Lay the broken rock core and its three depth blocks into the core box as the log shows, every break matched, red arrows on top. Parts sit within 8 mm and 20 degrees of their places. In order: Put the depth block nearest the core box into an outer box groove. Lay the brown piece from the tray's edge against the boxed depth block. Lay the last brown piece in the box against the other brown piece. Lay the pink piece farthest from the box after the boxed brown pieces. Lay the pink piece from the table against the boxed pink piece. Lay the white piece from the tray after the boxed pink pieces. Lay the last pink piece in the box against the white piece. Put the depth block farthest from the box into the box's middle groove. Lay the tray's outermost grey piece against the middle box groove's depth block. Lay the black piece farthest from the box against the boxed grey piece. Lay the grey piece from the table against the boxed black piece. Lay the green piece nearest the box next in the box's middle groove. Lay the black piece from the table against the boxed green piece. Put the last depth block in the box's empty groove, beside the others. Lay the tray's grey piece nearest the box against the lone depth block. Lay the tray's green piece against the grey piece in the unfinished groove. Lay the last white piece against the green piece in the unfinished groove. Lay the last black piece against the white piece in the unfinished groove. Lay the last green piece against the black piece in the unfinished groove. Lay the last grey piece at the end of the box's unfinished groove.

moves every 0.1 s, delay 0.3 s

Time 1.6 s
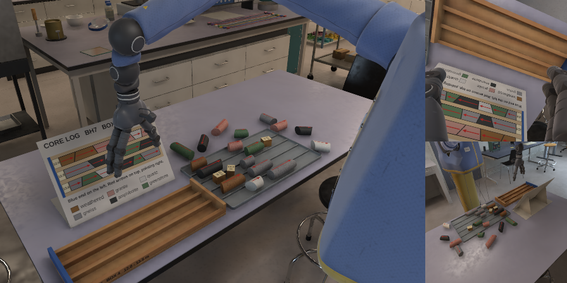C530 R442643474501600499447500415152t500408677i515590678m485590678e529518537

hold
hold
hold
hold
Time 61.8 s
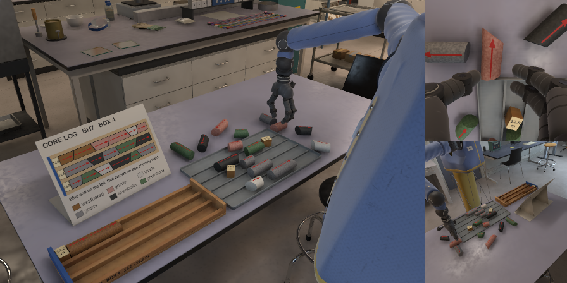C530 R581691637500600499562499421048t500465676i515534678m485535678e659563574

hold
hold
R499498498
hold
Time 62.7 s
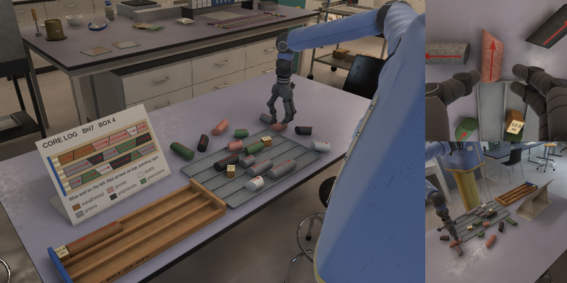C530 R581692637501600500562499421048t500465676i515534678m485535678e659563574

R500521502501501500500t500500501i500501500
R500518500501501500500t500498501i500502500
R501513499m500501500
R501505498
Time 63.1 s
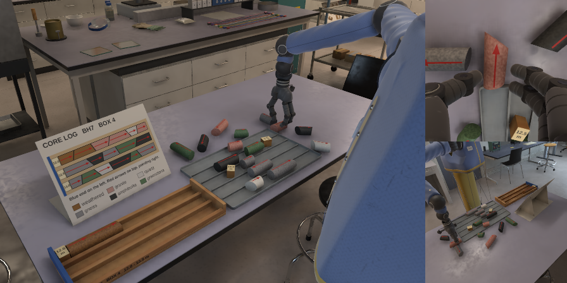C530 R581697639500600499561499420042t500467676i515531678m485532678e656564575

hold
hold
Rt500504500i500496500m500496500
Rt500505500m500495500
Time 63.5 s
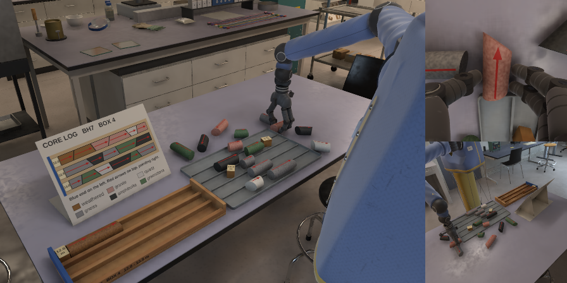C530 R581704640500600500560500420045t500466677i515533678m485533678e654565576

Rt500505500i500496500
Rt500499500i500496500m500499500
Rt500511497i500493498m500492498
Rt500522492i500485495m500484495
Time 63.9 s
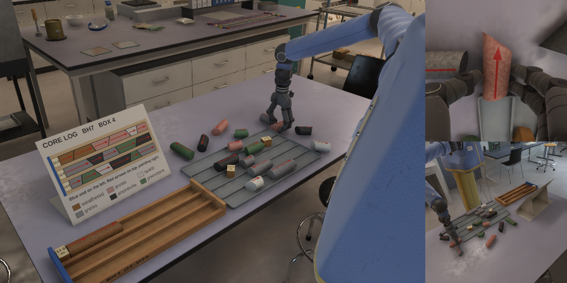C530 R581704640500600500560500420040t500468677i515531678m485531678e654565576

Rt500531487i500478492m500477492
hold
R500496498i500478493m500477493
R500488498
R500478499
R499466498
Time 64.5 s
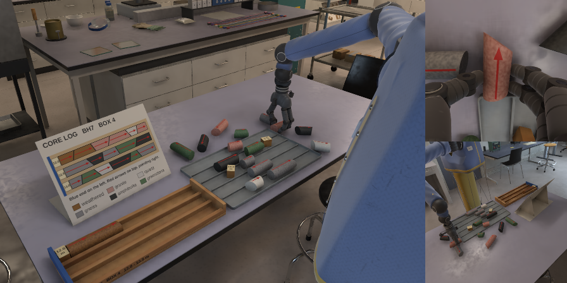C530 R581704640500600500560500420036t500471676i515529677m485529678e654565576

R497458494
R488459484
R477467473
R468479463e492493503
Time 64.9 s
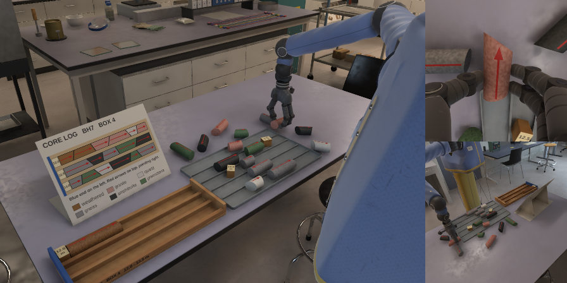C530 R581697640500600500560500420036t500471676i515529678m485529678e657564575

R464489458
R462494455500499500500
R463497455
R463498455
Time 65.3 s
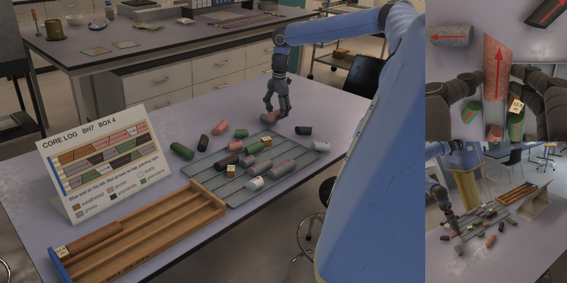C530 R572684630500600501560501420036t500471676i515529678m485529678e660562574

R462497455e474496506
R463497455e470495506
R462497456499499500500
R463498456
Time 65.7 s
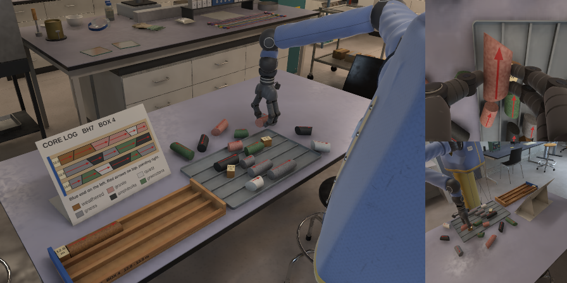C530 R557683612500600501560501420036t500471676i515529678m485529678e653561576

R463497456
R463497456e465497505
R462497455500499501500e462496504
R462497455
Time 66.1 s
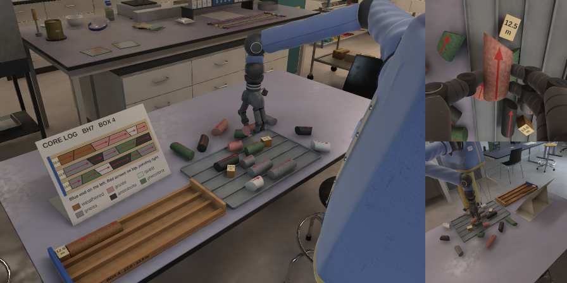C530 R541683594500600500561500421036t500471676i515529678m485529678e641559579

R463497455
R463497456
R464498456e454499499
R463497456500499500500e453497498
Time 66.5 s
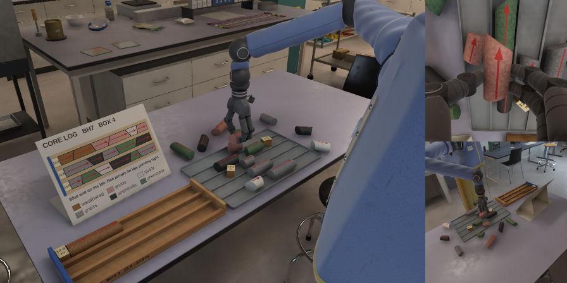C530 R525683576500600501562501421036t500471676i515529678m485529678e626558580

R463496456e452498496
R462497455
R463497456
R463497456
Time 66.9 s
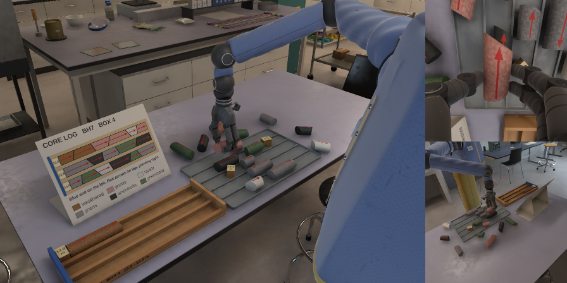C530 R509683557500600501562501422036t500471676i515529678m485529678e607557580

R464498457500499500500t500528489i500477492m500476492e452503489
R463497456e451499487
R462497455e449500484
R462497456e453503484
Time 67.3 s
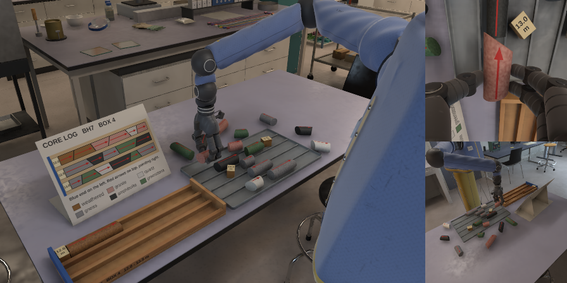C530 R493683539500600501562500422036t500471676i515529678m485529678e586558577

R463498456500499501500e454504481
R463498456e453504479
R462497455e453503477
R463496456
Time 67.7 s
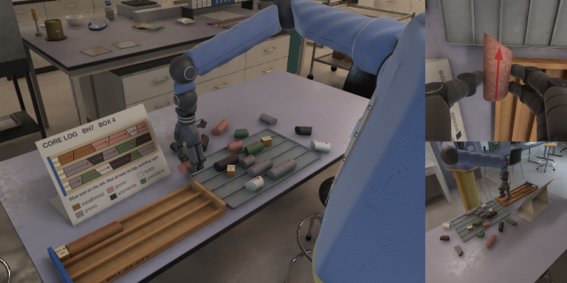C530 R477683521500600500563500422036t500471676i515529678m485529678e565557571

R464499455500499500500
R462497456
R463497456
R463499456e454487463
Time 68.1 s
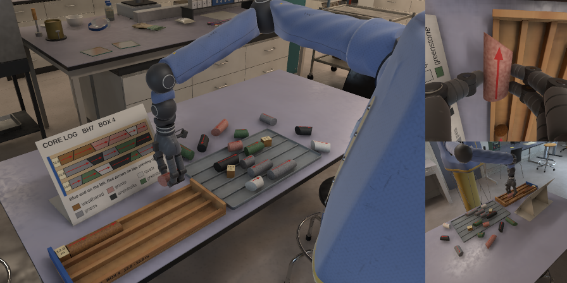C530 R462683503500600500564500423036t500471676i515529678m485529678e545559561

R465500458e455484460
R467503461e462496464
R473508467
R482512478500499501500
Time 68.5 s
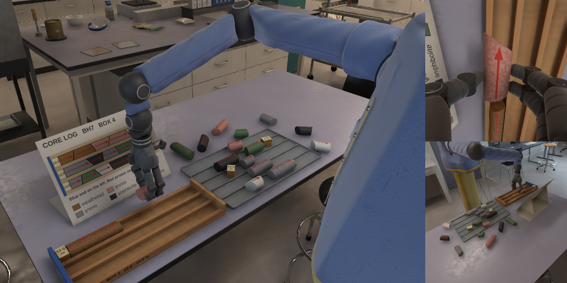C530 R446683485500600500564500423036t500471676i515529678m485529678e526558547

R490511488
R498507495
hold
R501498499
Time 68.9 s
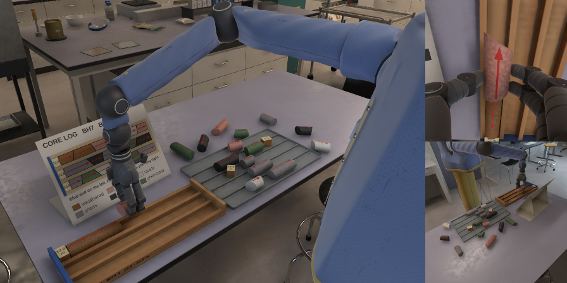C530 R434687471500600500565500424036t500471676i515529678m485529678e512559534

hold
hold
R500498499
hold
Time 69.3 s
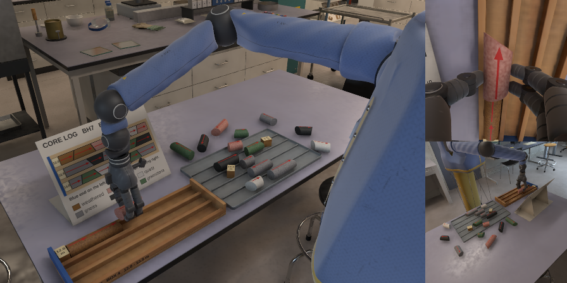C530 R433689470499600500565500424036t500471676i515529678m485529678e512561533

R501499500
hold
R501498499
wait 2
R499505498500500499500
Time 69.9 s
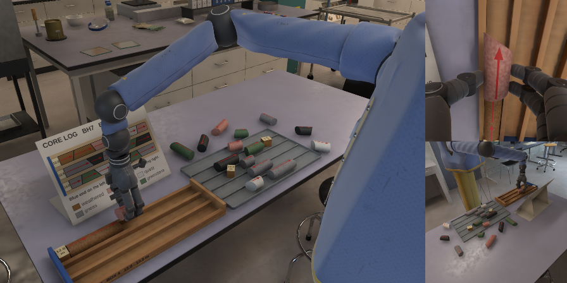C530 R434690471499600500565500424036t500471676i515529678m485529678e512561534

R498512498
R498516498500501499500
R498513498
R498511497500500499500
R498508497
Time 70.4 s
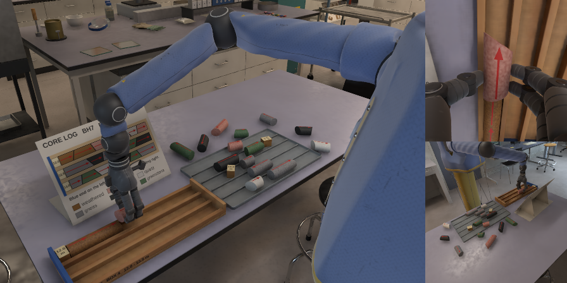C530 R433693470500600500565500424036t500471676i515529678m485529678e511563532

hold
Rt500527490i500476492
hold
hold
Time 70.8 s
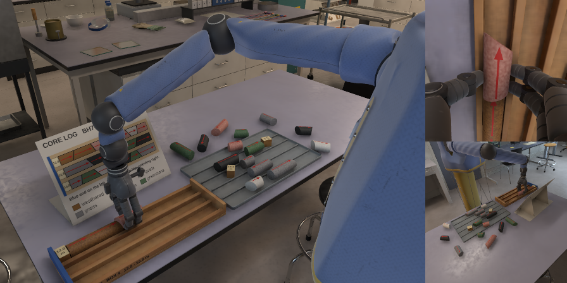C530 R432698470502600499564498424036t500471676i515529678m485529678e509567530

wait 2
R500499498t500514496i500488497m500488497
Rt500501500i500499500m500499500
Rt500499500i500502500m500501500
Rt500498500i500503500m500503500
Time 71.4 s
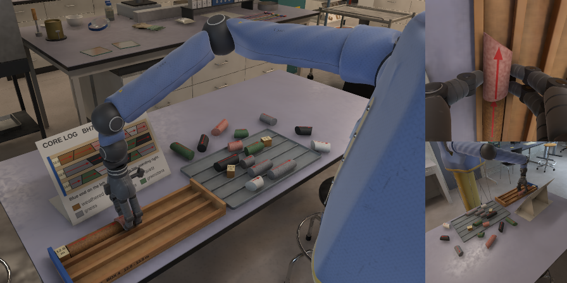C530 R432699470501600499565499424036t500471676i515529678m485529678e509567530

Rt500497500i500504500m500504500
Rt500497500i500503500
hold
Rt500498500i500501500
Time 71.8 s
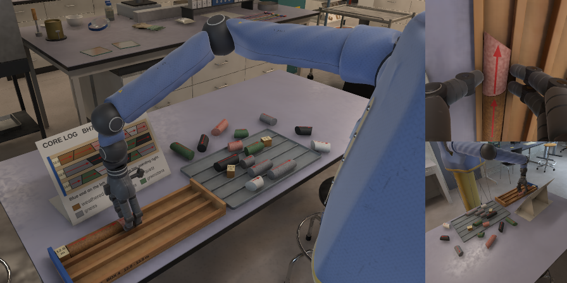C530 R432699469501600499565499424040t500468676i515531678m485531678e509567530

R501498500i500501500m500501500
R501497499
R500491499t500499500
R500483499
R504474503500502500500e504484506
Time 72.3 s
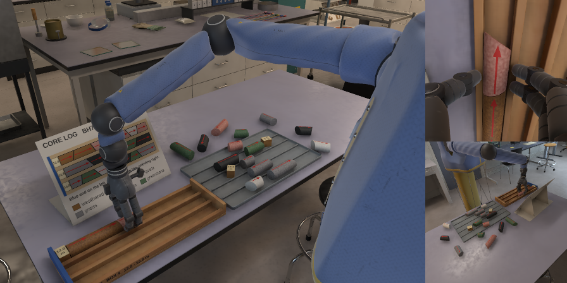C530 R432698470501600500565499424047t500465677i515534678m485534678e509567530

R512469511500504500500
R521472524500509500500
R532480537500517500500
R539489545500524500500e542494540
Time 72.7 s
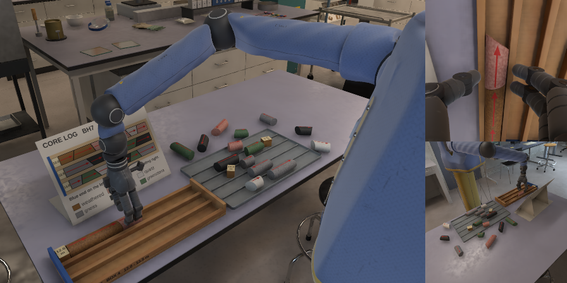C530 R433691471501600499563499422048t500464677i515534678m485534678e510563532

R542496549500527500500e542485535
R542499548500527499500e544488534
R542499548500528499500e548500535
R541497549500528500500e552504534
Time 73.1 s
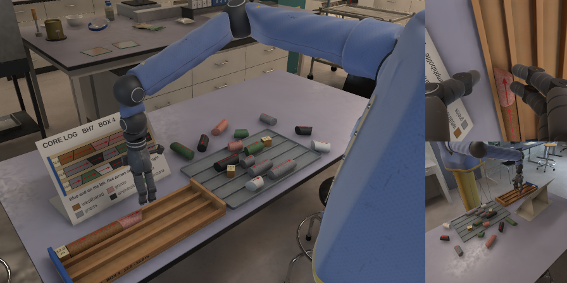C530 R446684487500600500541499409048t500464677i515534678m485534678e524558546

R543499550500528500500e554505532
R544501550500527499500e556509530
R541496550500527500500e554504525
R542500548500527499500e555505523
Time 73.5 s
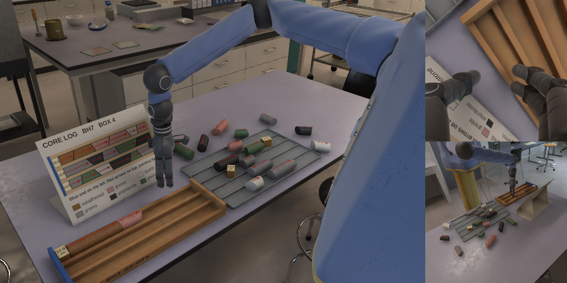C530 R464684508500600499501499400048t500464677i515534678m485534678e544554560

R542498548500527500500e555504519
R541499549501527500500e555505517
R539498552501528500500e554505514
R534499555500528499500e549506511
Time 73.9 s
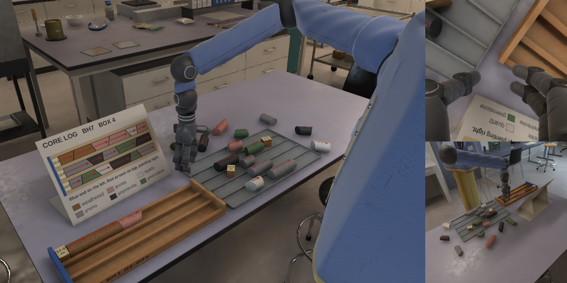C530 R481684529500600499462499407048t500464677i515534678m485534678e569556572

R529499558500528499500e543506508
R522497560501527500500e534503505
R518499561501527500500e526502503
R513499562501528500500
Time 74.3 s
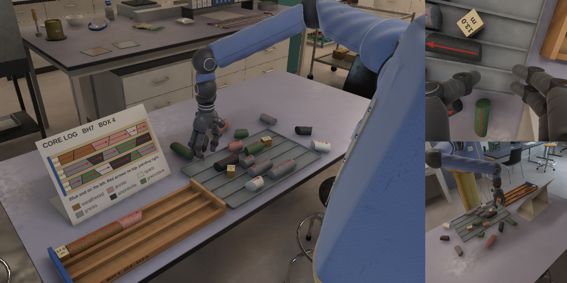C530 R497684552500600499429499430048t500464677i515534678m485534678e592558578

R510499563501528500500
R509498564501528499500
R509498564501527500500
R509498564501527500500e498504500
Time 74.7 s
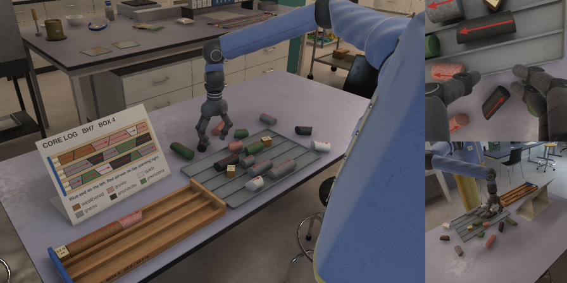C530 R503684579500600499407499464048t500464677i515534678m485534678e604559580

R509497563502527500500e493502500
R508497562502527500500e488506499
R508500559501526500500e482507499
R508506552501522500500
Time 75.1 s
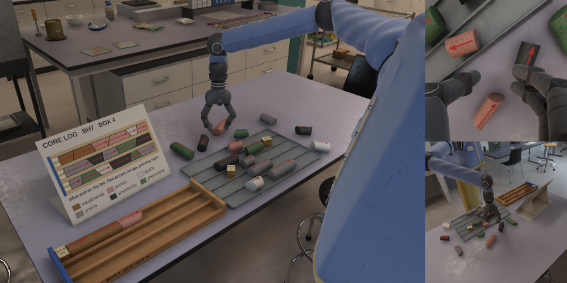C530 R507684606500600498400500503048t500464677i515534678m485534678e607561580

R505510542502517500500
R504513528502512500500
R501513515502507500500
R500511505
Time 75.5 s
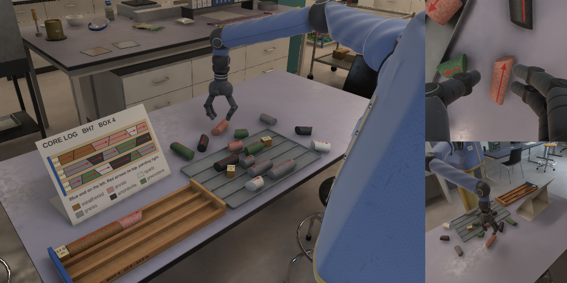C530 R511686630500600498407501537048t500464677i515534678m485534678e601562580

hold
hold
hold
R501498498500500500500
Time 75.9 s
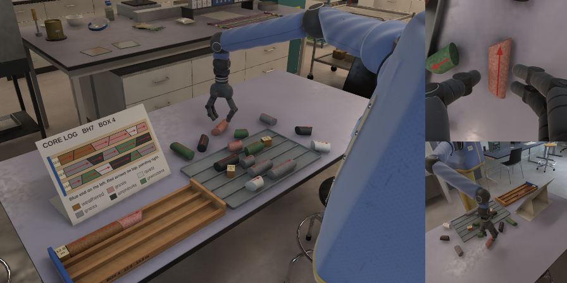C530 R511692637500600499411501546048t500464677i515534678m485534678e597567579

R500500499i500501500m500501500
R499507500
R498514502
R499520501
